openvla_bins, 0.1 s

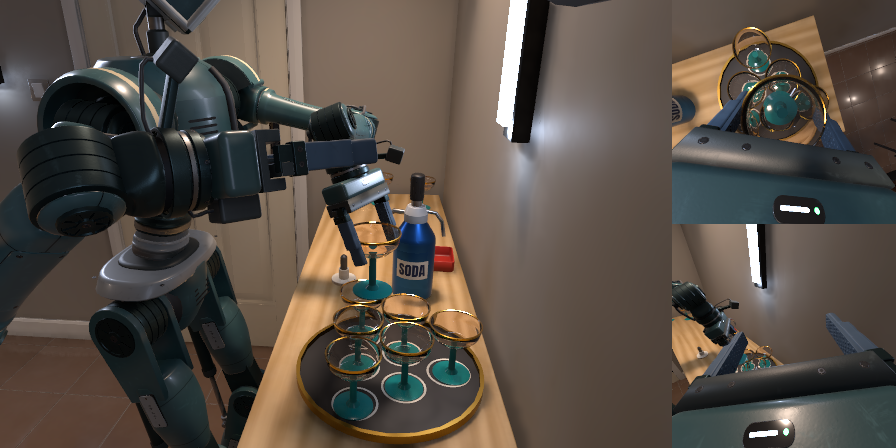R -12 -62 444, 81 -16 56, 57 3 -82, 110. L 66 38 774, 34 93 11, -61 31 -73, 89. Base. Camera 588, -1 -93 -37

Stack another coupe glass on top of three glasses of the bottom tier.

128 128 128 128 128 128 255 128 137 126 128 131 129 195 128 128 128
